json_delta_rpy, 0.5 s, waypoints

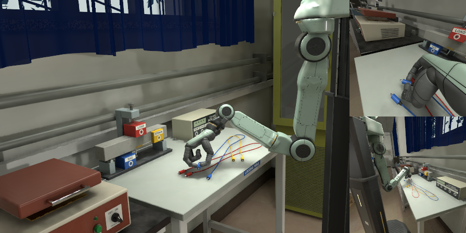R 546 -29 887, 10 44 -89, 97 -23 0, 1, tips 22 40 128, 25 66 131, 8 54 75, -13 52 68. Base. Camera 822 1206 1387, -15 -96 -22, -98 17 -6

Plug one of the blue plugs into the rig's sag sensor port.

{"arm": {"position": {"x": 33.0, "y": -16.2, "z": 18.2}, "rotation": {"roll": 1.9, "pitch": -4.0, "yaw": -20.9}, "grip": 0.00, "thumb": {"thumb_x": 1.0, "thumb_y": 8.0, "thumb_z": -3.0}, "index": {"index_x": 2.0, "index_y": -9.0, "index_z": -4.9}, "middle": {"middle_x": 0.0, "middle_y": 0.0, "middle_z": -0.1}, "ring": {"ring_x": 0.0, "ring_y": 0.1, "ring_z": 0.0}}, "base": {"forward": -0.2, "left": 0.0, "turn_left": 0.0}}
